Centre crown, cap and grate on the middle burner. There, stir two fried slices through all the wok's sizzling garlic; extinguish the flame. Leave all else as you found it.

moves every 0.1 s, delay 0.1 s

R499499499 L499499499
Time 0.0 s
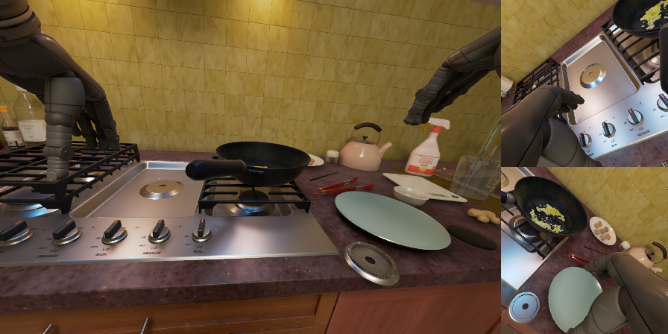C520 R575501318500600500477500597096t515488623i521606624m504606625r487607622l472604602e616510254 L447521310500600500522500403096t515512623i521394624m504394625r487393622l472396602e400510240 E487502

R499497498 L499497498
R500493497e500491494 L500493497e500500504
R500487496501500500500e500483488 L500488496501500500500e500498505
R500482495e500477486 L500483496e501493504
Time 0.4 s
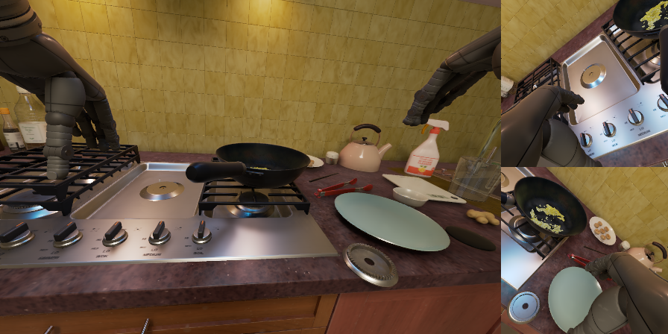C520 R575502318500600500477500597096t515488623i521606624m504606625r487607622l472604602e615511254 L447521311500600500523500403096t515512623i521394624m504394625r487393622l472396602e400512241 E487502

R500481496e500474487 L499481496e503488502
R499477497e499469487 L500477498e504484501
R499474498501500500500e497467488 L500474499501500500500e505482501
R499471499e495466488 L499471499e507481501
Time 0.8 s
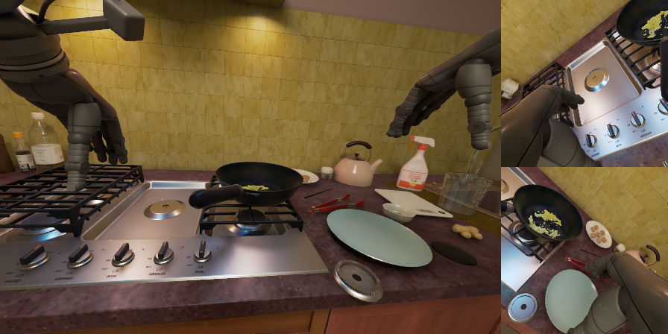C517 R573504324500600501477499597096t515488623i521606624m504606625r487607622l472604602e614509255 L445523317500600501523501403096t515512623i521394624m504394625r487393622l472396602e400516248 E487502

R499475499e496469490 L499475499e506482500
R499478499e498472492 L499479499e505482499
R499478499e497473493 L499479499e505482499
R499478499e497473493 L499478499e505482498
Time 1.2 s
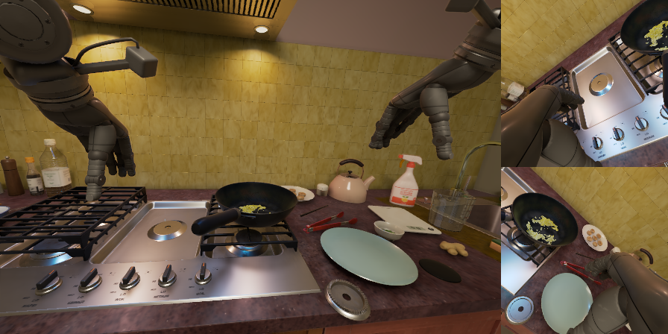C513 R571506334500600501477499597096t515488623i521606624m504606625r487607622l472604602e610510261 L443526326500600501523501403096t515512623i521394624m504394625r487393622l472396602e400523257 E487502

R499481499e499475494 L499481499e504483498
R499479499e498475494 L499480499e504482498
R499479499e498475495 L499479499e505482498
R499480499e498475495 L499480499e504482498
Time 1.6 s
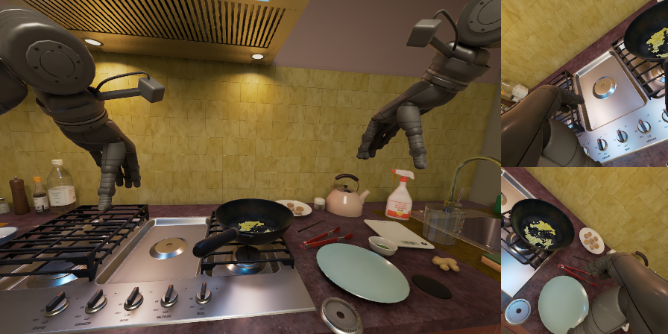C510 R569509341500600501476499597096t515488623i521606624m504606625r487607622l472604602e607510265 L441528333500600501524501403096t515512623i521394624m504394625r487393622l472396602e400526263 E487502

R499479499500500500500e497475495 L499480499500500500500e505482499
R499478499e497475496 L500479499e505482499
R499480499e498476496 L500481499e504482499
R499480499e498476496 L499480499e503482499
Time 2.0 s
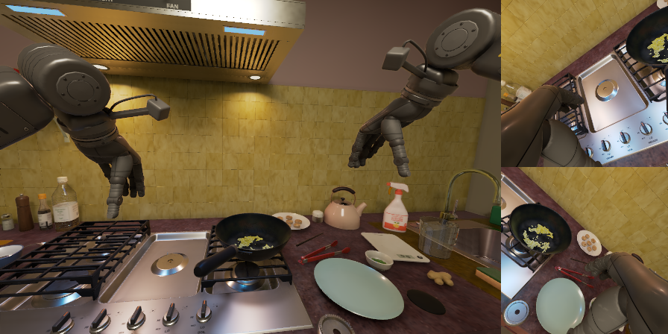C508 R567511347500600501476499597096t515488623i521606624m504606625r487607622l472604602e605509268 L439530338500600501524501403096t515512623i521394624m504394625r487393622l472396602e401528267 E487502

R499479499e497476496 L498479499e504482499
R499479499500500500500e497477497 L499479499e504483500
R499480500e498478498 L499481500500500500500e504484500
R499480500e498477497 L499481500e504483500
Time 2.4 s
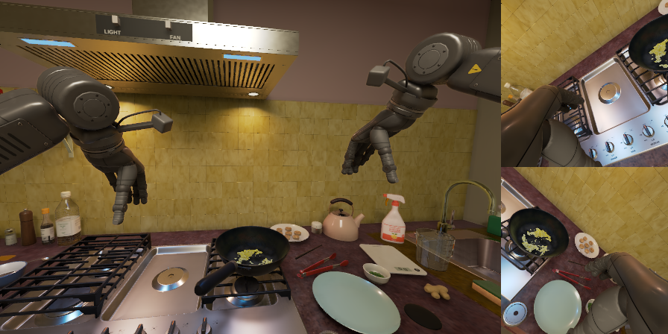C505 R566512352500600501476499597096t515488623i521606624m504606625r487607622l472604602e602509272 L438531343500600501524501403096t515512623i521394624m504394625r487393622l472396602e401531272 E487502

R499480500e498477497 L499481499e503483500
R499480499e498477497 L499481499e503483500
R499480499e498478498 L499480499e503483501
R499479499e498478498 L499480499500500500500e504483501
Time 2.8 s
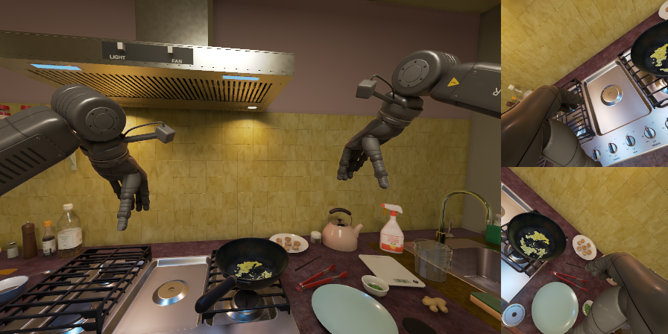C504 R565514356500600501476499597096t515488623i521606624m504606625r487607622l472604602e600509274 L437533347500600501524501403096t515512623i521394624m504394625r487393622l472396602e401533276 E487502

R499480499500500500500e498478499 L499481500e503484501
R499480499e498478499 L499480500e503484502
R499480500e498478499 L499480499e503485503
R499479500e497477499 L499480499e503485503
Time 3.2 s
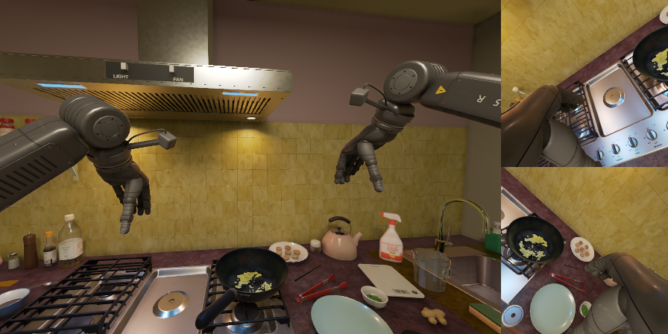C503 R564515359500600500476500597096t515488623i521606624m504606625r487607622l472604602e599508276 L436534350500600501524501403096t515512623i521394624m504394625r487393622l472396602e402534278 E487502

R499481499e498478498 L499482499e503486503
R499484498e501480498 L499485499e502488504
R499488498500500500500e503483498 L499489499e500492504
R499493499e501489499 L499493498e501497504
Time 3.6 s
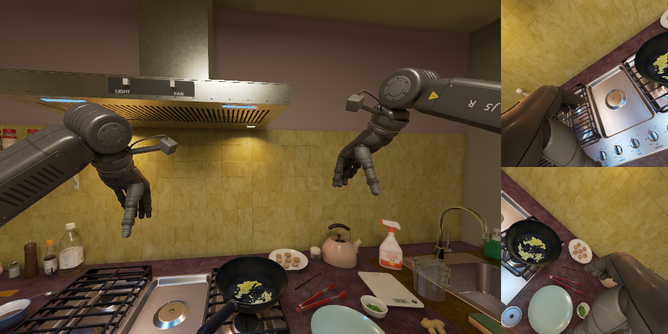C502 R564516361500600500476500597096t515488623i521606624m504606625r487607622l472604602e598509277 L436536352500600500524500403096t515512623i521394624m504394625r487393622l472396602e403538281 E487502

L499497498499500500500e503501504
hold
hold
R499497497
